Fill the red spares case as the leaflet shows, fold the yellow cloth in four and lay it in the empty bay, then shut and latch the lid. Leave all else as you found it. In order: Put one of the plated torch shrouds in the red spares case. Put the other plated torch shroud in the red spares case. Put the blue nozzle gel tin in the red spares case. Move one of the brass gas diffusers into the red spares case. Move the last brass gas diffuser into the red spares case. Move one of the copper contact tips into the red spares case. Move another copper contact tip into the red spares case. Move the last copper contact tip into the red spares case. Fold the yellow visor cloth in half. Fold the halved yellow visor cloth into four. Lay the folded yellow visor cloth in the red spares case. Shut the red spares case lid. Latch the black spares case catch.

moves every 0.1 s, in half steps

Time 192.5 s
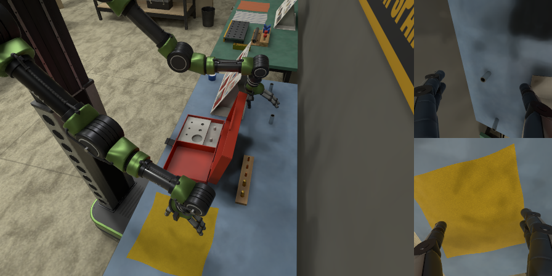C547 R478715346500600500590500457126t500425646i512574647m488574647e420629373 L569694486548588495421545542126t500575645i512426647m488426647e470632493

R496498500t500501500i500499500m500499500 L496498500t500499500i500501500m500501500
R498498500500494496500t500509500i500491500m500491500 L498492502500504498500t500491500i500509500m500509500
R500498498502484492500t500512500i500488500m500488500 L500482506502512496500t500488500i500512500m500512500
R502498496504466484500t500511500i500489500m500489500 L502466514506522494500t500489500i500511500m500511500
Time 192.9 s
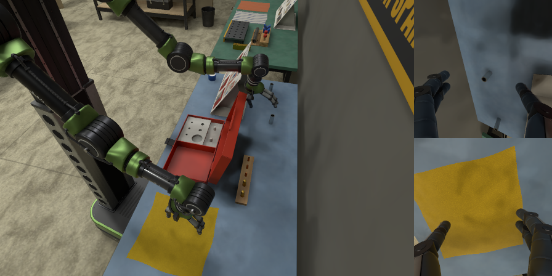C547 R478715345502600501592498462112t500435646i512564647m488564647e419630373 L569693487548587494423546545113t500566646i512436647m488436647e469633493

R504498494508448478500t500510499i500490499m500490499 L504450520508534492500t500489500i500511500m500511500
R502498498507434474500t500511500i500489500m500489500 L503438526512542492500t500489500i500511500m500511500
R500496500507424474500t500511500i500489500m500489500 L499432530514548492500t500489500i500511500m500511500
R492494504507418476500t500512500i500488500m500488500 L493432532518548494500t500489500i500511500m500511500
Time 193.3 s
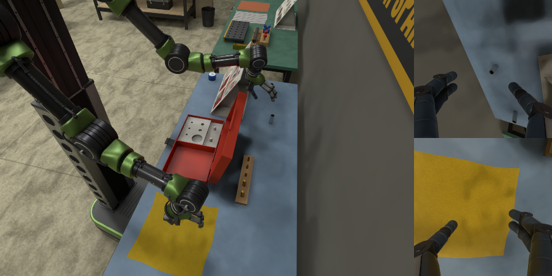C547 R479715345515598509599485499088t500447646i512552647m488552647e413636376 L570683491550586487439545565088t500553646i512448647m488448647e467635495

R486494508506416478500t500511500i500489500m500489500 L487432534518546496500t500489500i500511500m500511500
R478492512504414480500t500511500i500489500m500489500 L481436534520544496500t500489500i500511500m500511500
R472492517502414484500t500511500i500488500m500488500 L477438535522542498500t500489500i500512500m500512500
R466490519500412486500t500512500i500488500m500488500 L473442535524540497500t500489500i500512500m500512500
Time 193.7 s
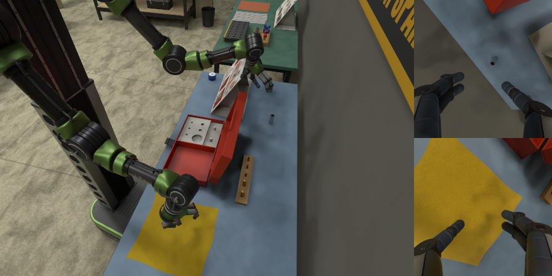C547 R476714347519596520585474545062t500460646i512539647m488539647e404643380 L567672496548586485459538583063t500541646i512461647m488461647e463638497

R460490519498412490500t500512500i500488500m500488500 L469444535524536499500t500488500i500512500m500512500
R456488519496412492500t500503499i500497499m500497499 L465448535524534501500t500488500i500512500m500512500
R454488519494414494500t500512497i500491498m500491498 L463450535524530501500t500498499i500502499m500502499
R452488517492414494500t500503499i500498499m500498499 L459456533524528503500t500491498i500507499m500507499
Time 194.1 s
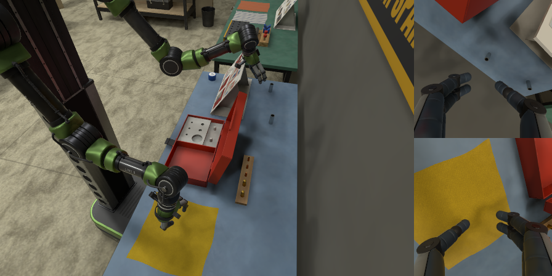C547 R469712351511596526551472582042t500471644i512529646m488529646e394648386 L561664503545588488477525594042t500530646i512471647m488471647e460640498

R452488517488414494500t500512498i500491499m500491499 L459458533524526503500t500495500
R452486517486414496500t500498501i500501501m500501501 L457460531524524503500t500491498i500507499m500507499
R452484517482414496500t500505500i500496500m500496500 L457462529522522504500t500485495i500512497m500512497
R456480515480416496500t500495502i500502501m500502501 L459464527522520504500t500497500i500502500m500502500
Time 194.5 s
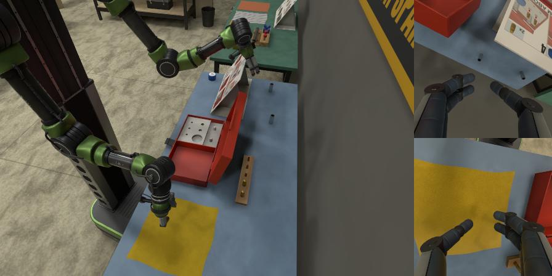C547 R462710354501598521504479598034t500475644i512526646m488526646e383653392 L554657508542591493490512599021t500518642i512480645m488480645e456643498

R458478515478418494500t500497501 L459468525522518504500t500504502i500498501m500498501
R466474515476422493500 L460470523522516504500
R470474517474426493500 L460476519520514504500
R478474512478440492500 L466480515516512504500
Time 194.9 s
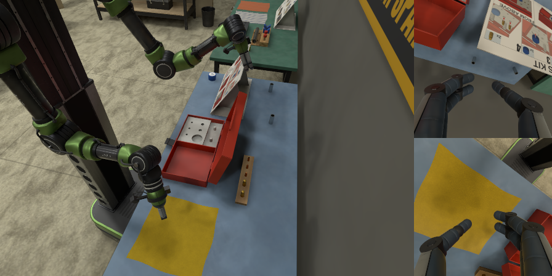C547 R456706356498600506459493591039t500471645i512527646m488527646e370655398 L548653512540592501499499600031t500525645i512476646m488476646e452645499

R484480510482454494500 L474486511512508502500
R492486506490472496500 L484490504508506502500
R494494504 L492496502
hold
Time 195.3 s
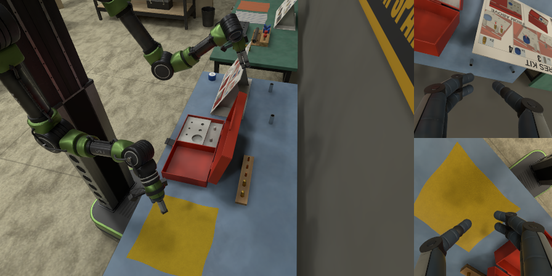C547 R455704357500600500445500583039t500471645i512527646m488527646e364656400 L546651513539592504503495600031t500525646i512476646m488476646e450646498

hold
R498500500500500500500
hold
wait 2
R496498500 L496496500
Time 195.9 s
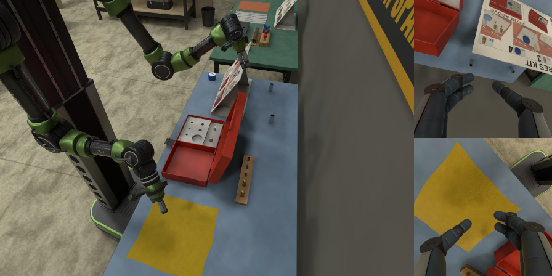C547 R455704357500600500445500583039t500471645i512527646m488527646e364656400 L546651513539592504503495600031t500525646i512476646m488476646e450646498

L494496498
hold
hold
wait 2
R496494500 L498492500
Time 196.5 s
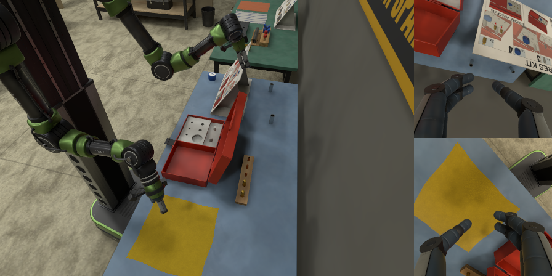C547 R455704357500600500445500583039t500471645i512527646m488527646e364656400 L545651513539592504503495600031t500525646i512476646m488476646e450646498

R496482500e500484500 L498482500e502482500
R496470500e500470500 L498470500e502470500
R498466500e502464500 L498466500e500464500
L496478500
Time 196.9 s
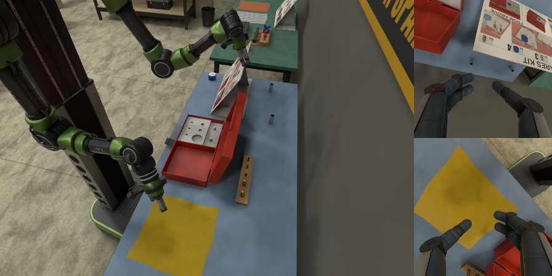C547 R455700357500600500445500583039t500471645i512527646m488527646e363652400 L545647513539592504503495600031t500525646i512476646m488476646e450642498

R498490500
hold
hold
L498496500
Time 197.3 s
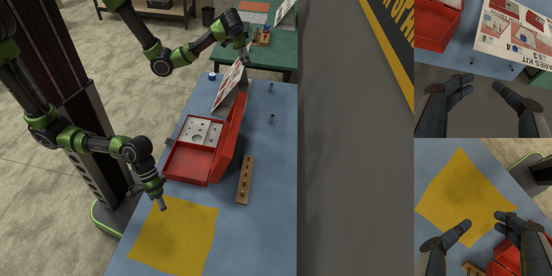C547 R455699357500600500445500583039t500471645i512527646m488527646e364651400 L545646513539592504503495600031t500525646i512476646m488476646e450641498

B500505495
B501514484
B503526471
B505536461
